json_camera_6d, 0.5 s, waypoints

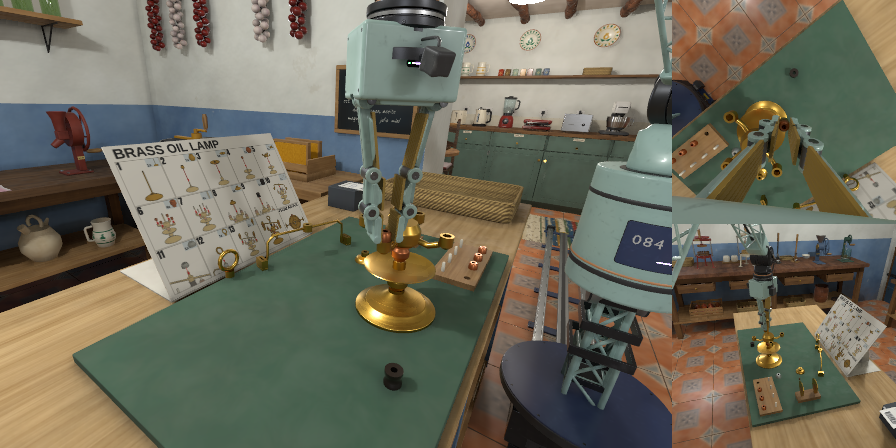R 71 0 462, -4 94 35, -98 4 -20, 18. Camera 355, 3 -94 -35
{"arm": {"position": [0.071, 0.000, 0.462], "rotation": [0.197, 0.352, -0.915, -0.980, 0.037, -0.197], "gripper": 0.018}}

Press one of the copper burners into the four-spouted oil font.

{"arm": {"position": [0.071, -0.002, 0.462], "rotation": [0.196, 0.346, -0.917, -0.980, 0.041, -0.194], "gripper": 0.009}}
